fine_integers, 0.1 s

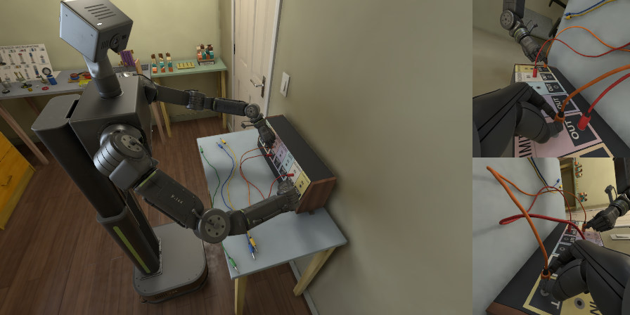R 634 -205 93, 60 7 -80, -9 100 2, 1, tips 15 29 104, 14 49 105, 6 38 53, -8 36 47, -18 35 43. L 648 65 151, 46 -1 -89, 0 100 -1, 1, tips 15 -30 104, 14 -48 105, 6 -38 53, -8 -36 47, -18 -35 43. Base. Camera 238 -688 851, 21 70 -68, 96 -29 1
63388,-20508,9339,-968,24907,632,126,1535,2945,10361,1360,4908,10520,567,3753,5252,-821,3633,4727,-1844,3507,4296,64849,6470,15065,32,26651,-79,52,1473,-2977,10360,1409,-4808,10501,568,-3769,5302,-821,-3642,4704,-1832,-3465,4305,0,0,0

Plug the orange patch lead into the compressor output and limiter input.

64939,-20574,9002,-932,24863,575,0,1803,5772,8917,1943,2049,8974,562,3753,5238,-833,3564,4701,-1795,3429,4359,66336,6542,14597,-8,25846,-36,0,1670,-5771,8989,1941,-1982,8817,566,-3770,5293,-834,-3573,4659,-1804,-3467,4310,3,-1,-1
